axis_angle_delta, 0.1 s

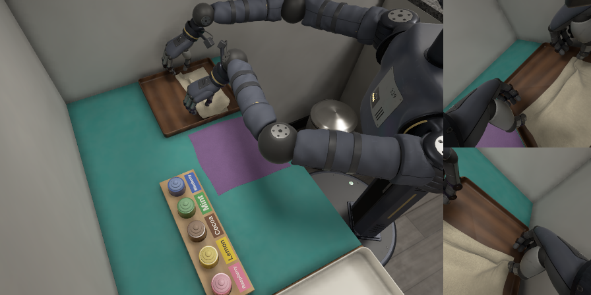R 739 -250 60, 4 -7 -100, 88 48 0, 30, tips 15 24 124, 21 69 126, 4 69 125, -13 70 121, -28 72 109. L 634 -88 60, 3 -8 -100, -96 -28 -1, 30, tips 15 -24 124, 21 -69 125, 4 -69 126, -13 -70 122, -27 -71 110. Base. Camera 482 622 837, 6 -57 -82, -99 -12 0

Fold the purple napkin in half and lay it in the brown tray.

right position: 0.2 0.1 0.7; gripper: 3.0; thumb: 0.0 0.0 0.0; index: 0.0 0.0 0.0; middle: 0.0 0.0 0.0; ring: 0.0 0.0 0.0; little: 0.0 0.0 0.0
left position: 0.2 0.2 0.7; rotation: 0.47 0.64 0.61 0.1; thumb: 0.0 0.1 0.0; index: 0.0 0.0 0.0; middle: 0.0 0.0 0.0; ring: 0.0 0.0 0.0; little: 0.0 0.0 0.0
